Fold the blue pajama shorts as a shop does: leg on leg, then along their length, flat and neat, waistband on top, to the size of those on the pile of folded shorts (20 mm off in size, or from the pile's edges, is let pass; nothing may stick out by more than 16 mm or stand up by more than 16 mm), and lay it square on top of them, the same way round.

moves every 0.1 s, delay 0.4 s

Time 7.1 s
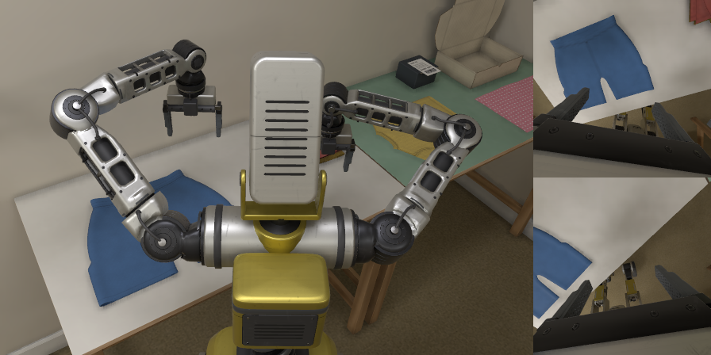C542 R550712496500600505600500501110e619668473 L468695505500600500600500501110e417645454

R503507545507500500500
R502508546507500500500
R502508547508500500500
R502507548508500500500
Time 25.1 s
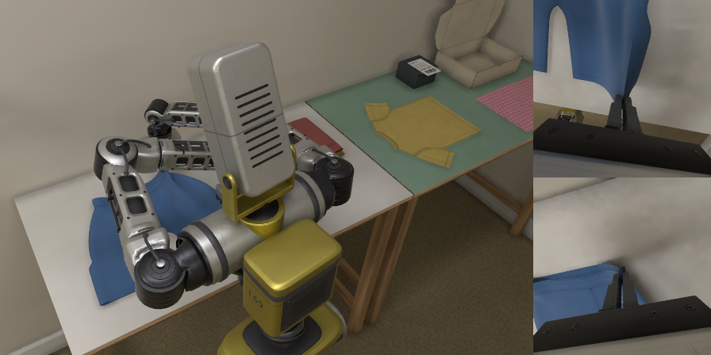C542 R437760544497600504585500553005e507696521 L497749483500600500585499553004e431677457

R486492492504500503500 L474484484
R486493492504500502500 L474487484
R487494492503500502500 L474489484
R487496493502500502500 L475492485
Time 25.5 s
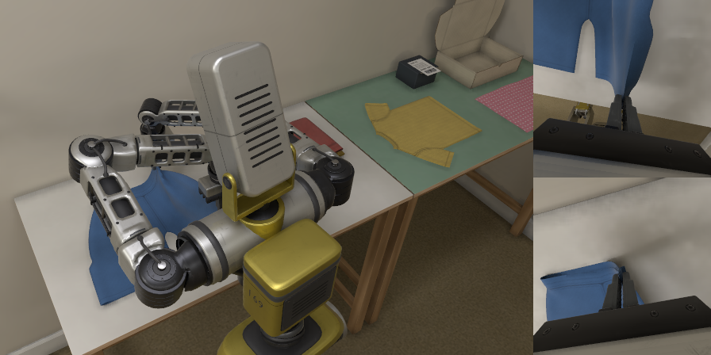C542 R431754540493599511585500553005e506693520 L486737476500600500585499553004e421670449

R488497494502500501500 L477494486
R489498494502500501500 L479496488
R490499494 L480497489
R491499495 L484498491
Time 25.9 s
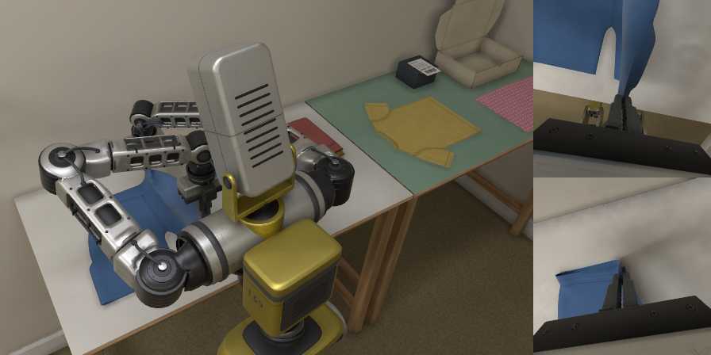C542 R425751536489598516585501553005e503691518 L474732469500600500585499553004e411668439

R493500496 L487499492
R496500498 L493500495
hold
L500500500
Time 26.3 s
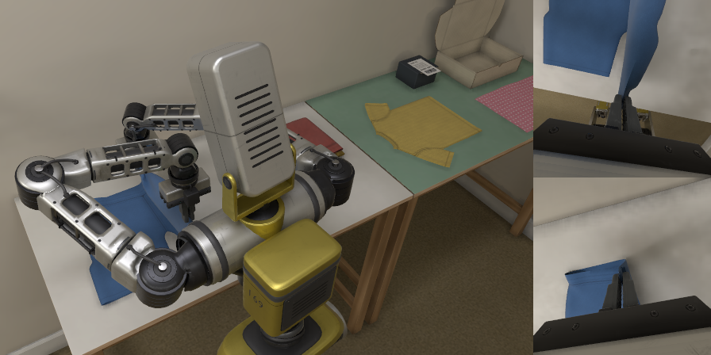C542 R421750534489598518585500553005e499691514 L466730464500600500585500553004e403668429

hold
hold
hold
hold
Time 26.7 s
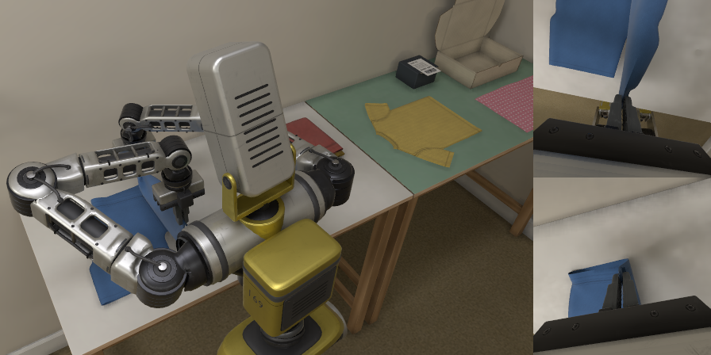C542 R419750533488598518585500553005e497691512 L463730462500600500585500553004e401669425

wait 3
R501500501 L501500501 B500500501
B500500503
R502500502 B500500505
R502500502501501500500 L501500500500501500500 B500500506
R503500503 L501500501 B500500507
R505500504500501500500 L502500502500501500500 B500500508
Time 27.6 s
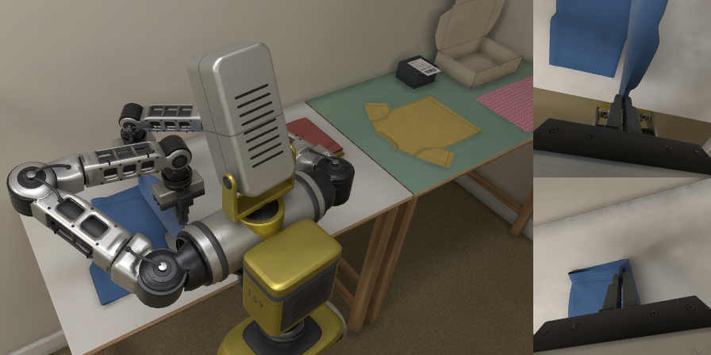C542 R419750533488598518585500553005e497691513 L463730462500600500585500553004e401669425

R506500505500502500500 L503500503500502500500 B500500510
R507500506 L503500503 B500500511
R508500506500502500500 L503499503500502500500 B500500512
R508500507 L503499504500502500500e504496504 B500500514
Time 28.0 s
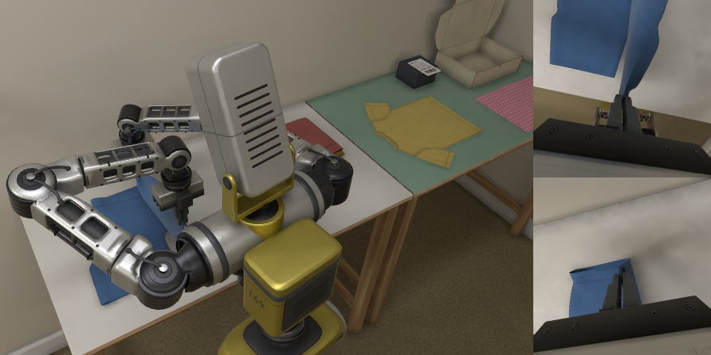C542 R418750532488598518584500554005e496691513 L462730462500600500585500553004e401669424

R509500508500502500500 L504500504500502500500 B500500515
R510500509500503500500 L504500504500502500500 B500500515
R512500509500503500500 L505500505500503500500 B500500515
R513500510500503500500 L505500505500503500500 B500500516
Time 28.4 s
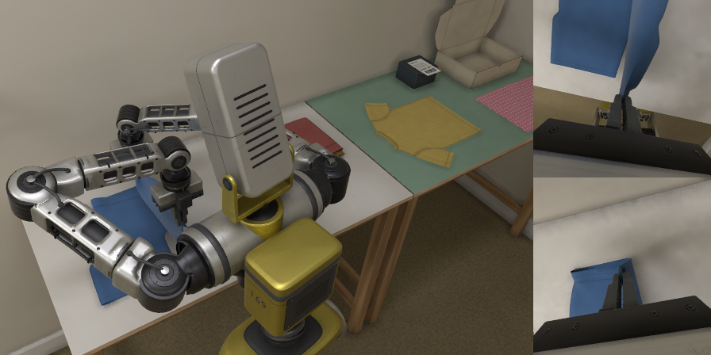C542 R417750531488598518584500554005e496691515 L462730461500600500584500554004e402669422

R512500510500503500500 L505500505500503500500 B500500517
R512500510500503500500 L505500506500503500500 B500500518
R513500511500503500500 L505500506500503500500 B500500518
R514500512500503500500 L506500506500503500500 B500500517
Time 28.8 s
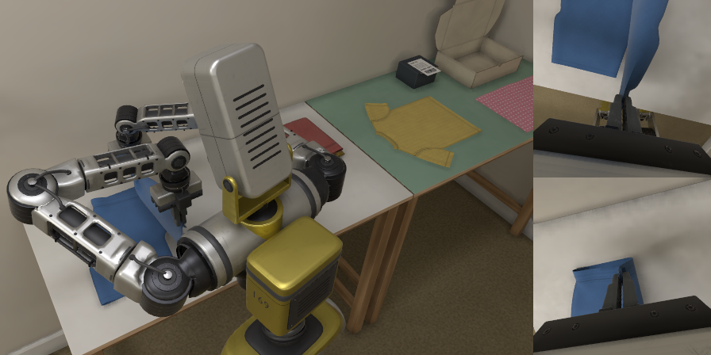C542 R416750530488598518584500555005e495690518 L462730461500600500584500555004e403668419

R514500511500503500500 L506500506500504500500 B500500517
R514500511500503500500 L506499506500504500500 B500500517
R514500511500503500500 L505499506500503500500 B500500517
R514500511500504500500 L505500505500503500500 B500500516
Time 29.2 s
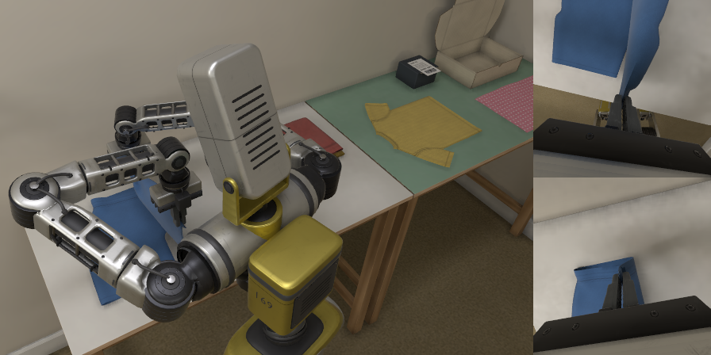C542 R416750530488598518583500555005e494690522 L461730461500600500583500555004e405668416

R513500511500504500500 L505500505500503500500 B500500515
R512500511500503500500 L505500506500503500500 B500500515
R512500510500503500500 L505500506500503500500 B500500514
R512500510500502500500 L505500505500503500500 B500500513
